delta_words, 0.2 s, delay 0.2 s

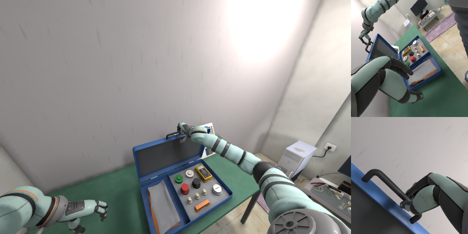R 24 412 625, -25 81 52, -35 -58 74, 2, tips 13 29 104, 16 43 104, 4 43 104. L -261 463 184, 0 100 0, -78 0 -62, 40, tips 12 -13 104, 18 -66 105, 3 -66 105. Base. Head -29 26. Camera 1611, 0 44 90, 100 0 0

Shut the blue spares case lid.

R right 1 up 4 near 5 tipaway 0 close 2t502521492i500492496m500496498 L near 2 tipaway 0 open 1t500500500i500500500m500500500 B500500500
